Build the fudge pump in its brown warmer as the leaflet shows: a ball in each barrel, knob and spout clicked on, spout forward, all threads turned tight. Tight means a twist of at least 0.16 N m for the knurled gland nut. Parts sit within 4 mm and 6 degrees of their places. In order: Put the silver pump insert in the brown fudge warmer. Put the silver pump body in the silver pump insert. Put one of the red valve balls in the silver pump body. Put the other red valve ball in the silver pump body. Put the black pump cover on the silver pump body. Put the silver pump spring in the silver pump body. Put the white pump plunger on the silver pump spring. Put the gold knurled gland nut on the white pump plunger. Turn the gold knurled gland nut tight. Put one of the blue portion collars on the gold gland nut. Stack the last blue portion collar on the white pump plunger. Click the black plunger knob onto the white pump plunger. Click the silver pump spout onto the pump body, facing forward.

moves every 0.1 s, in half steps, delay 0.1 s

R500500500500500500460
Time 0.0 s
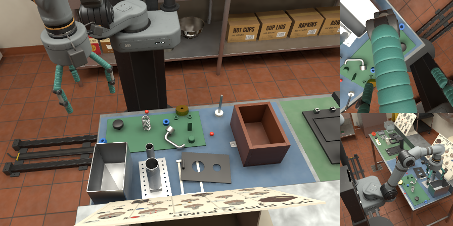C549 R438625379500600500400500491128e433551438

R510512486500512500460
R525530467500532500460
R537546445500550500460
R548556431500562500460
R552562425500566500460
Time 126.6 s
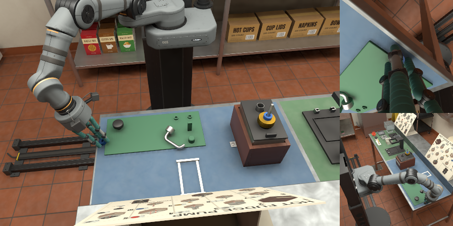C549 R431693387531595503405531504024e428590429

hold
hold
R512472498
R530444497500502502500
R560436496502504504500
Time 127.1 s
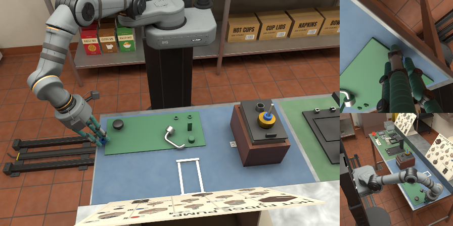C549 R433689387531595503405531504024e429588430

R584446496502506504500
R598454493504506506500e568452510
R600456493504506506500e568460508
R598458493502506504500e562466508
R600458493502506504500
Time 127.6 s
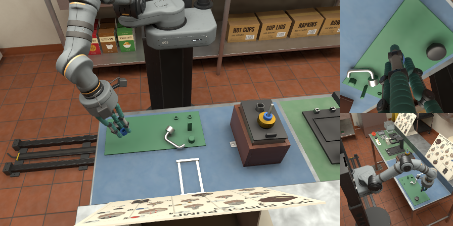C549 R457675385525597502404525510024e445574433

R600458493502506506500
R600458493502506506500
R600458493502508506500
R600458493502508506500
R598458491502506506500
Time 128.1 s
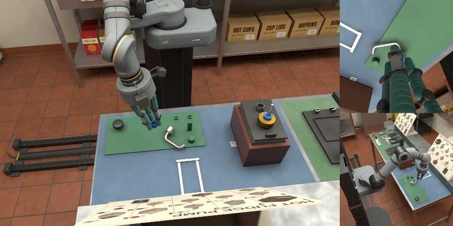C549 R484663384519598502403519517024e462564435

R600458493502506506500
R600458493502506506500
R600458493500508506500
R600458493500508506500
R600458493500506506500
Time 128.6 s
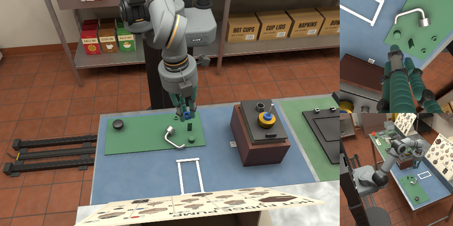C549 R511651383513599501404513524024e480560434

R600458491500506506500e566508484
R600458491500508506500
R600458493500508506500
R600460493500506506500
R600460493500506506500
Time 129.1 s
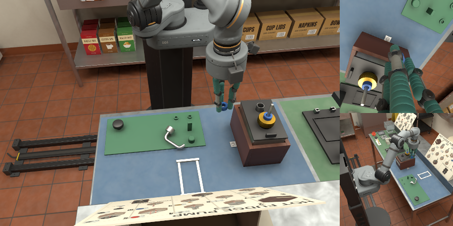C549 R539639381507600501405507530024e498561430

R600460493500506508500
R602466491500508508500
R598478491500508506500
R580490494498504506500
R556500495498502504500
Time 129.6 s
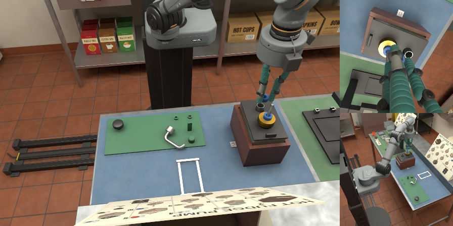C549 R566631380501600501407501537024e525566424

R528502497
R508502496
hold
hold
R500508500
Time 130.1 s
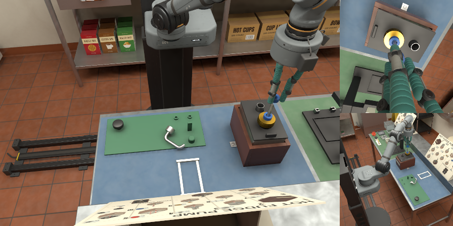C549 R571631379500600500407500537024e533569422

R500516498
R498518498
R500518500
R500520500
R500520500
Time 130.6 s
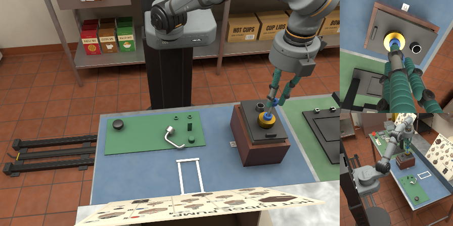C549 R571635379500600500407500537024e532570422

R500514500
hold
hold
hold
R500526500e494516496
R500552500
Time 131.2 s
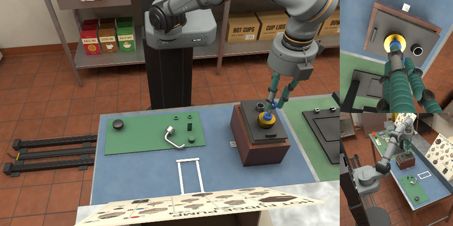C549 R571637379500600500407500537024e532571422

R498552500
R500536500
R502518500
hold
R500500500
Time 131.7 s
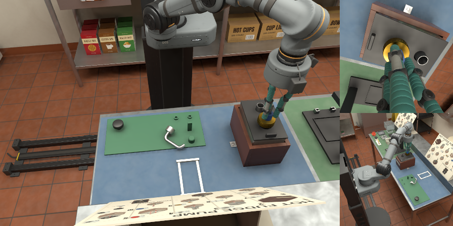C549 R571648379500600500407500537024e530576421

hold
R498500500500500500514
R500500500
R500500500
hold
hold
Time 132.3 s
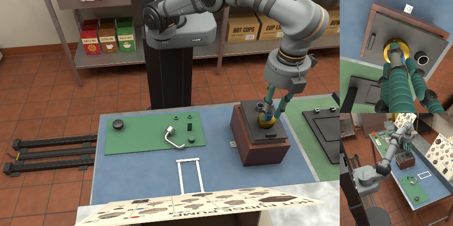C549 R571648379500600500407500537035e530575421

hold
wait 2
R496470502500500500522
R488440504500502500500
R470424507
R452424511500502502500
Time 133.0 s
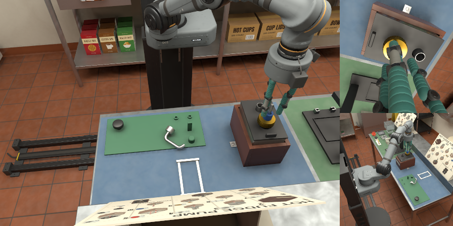C549 R570642379501600500407501538038e529572422

R428452514500504502500
R407486520502504500500
R397514523502504500500
R401528521502506500500
R405536521
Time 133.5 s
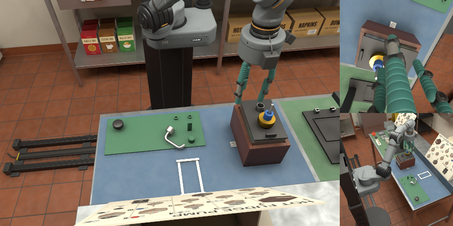C549 R549633383500600499409501541060e512561429

R407538522502504502500
R405538521500506500500e431492528
R403538521500506500500e431494530
R403538521e437494528
R407536522502504500500
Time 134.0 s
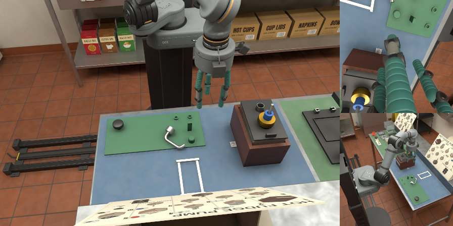C549 R523643388500600499411500545060e492558438

R407538522502506500500
R405538521
R403538519500504500500
R405538520500504500500
R405538521500506500500
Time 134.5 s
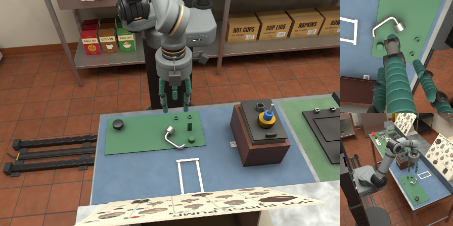C549 R497654394500600500412500548060e477556444

R405536521500506502500
R403538521
R407538520500504500500
R405538521500506500500
R405538521e450520511
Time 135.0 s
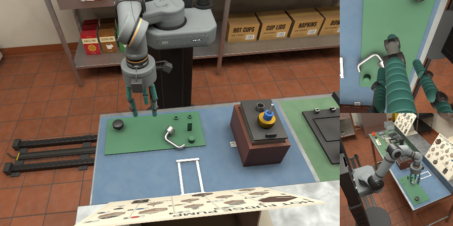C549 R471664399500600500415500552060e464557447

R405538521500504502500e452518509
R411536520500506502500e456514505
R430530514e462516503
R452518511500502500500
R476508507
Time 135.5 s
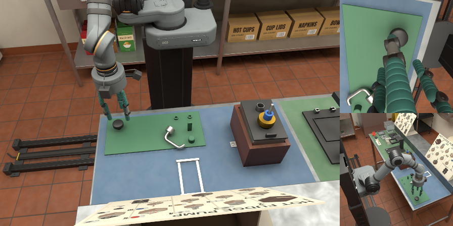C549 R448674404500600500417500556060e451562448

hold
hold
R500500500
R500504500
R500526500
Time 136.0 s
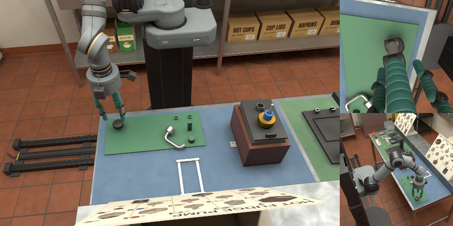C549 R444675405500600500417500556060e449563449

R500548498
R500558498
R500556500
R500540502
R500524500
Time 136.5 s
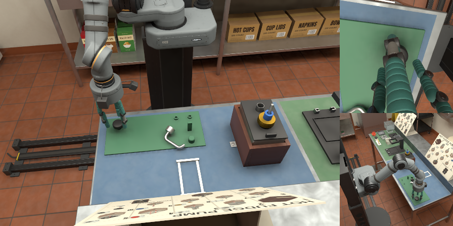C549 R444687404500600501417500556060e448569443

R500514500
R500510500
hold
hold
R500500500500500500472
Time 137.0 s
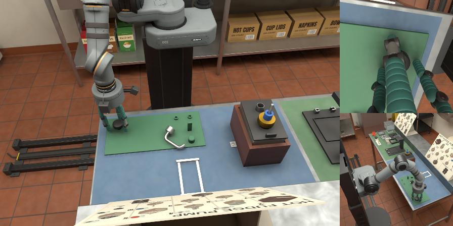C549 R444691405500600500417500556060e448572441

hold
hold
hold
hold
hold
